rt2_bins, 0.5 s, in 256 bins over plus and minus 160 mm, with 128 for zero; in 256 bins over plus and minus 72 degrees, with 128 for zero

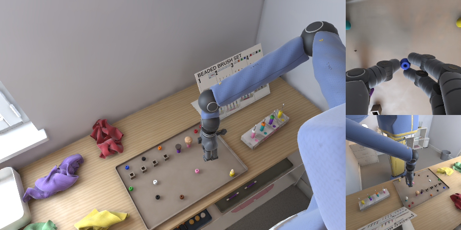R 609 -294 70, 3 0 -100, -93 37 -3, 8, tips 0 -17 176, 15 17 177, -15 11 178. Base. Camera 133 215 1258, 50 -36 -79, -64 -77 -6

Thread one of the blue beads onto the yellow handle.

0 125 113 184 128 128 128 255 128 128 128 128 128 128 128 128 128 128 128 128
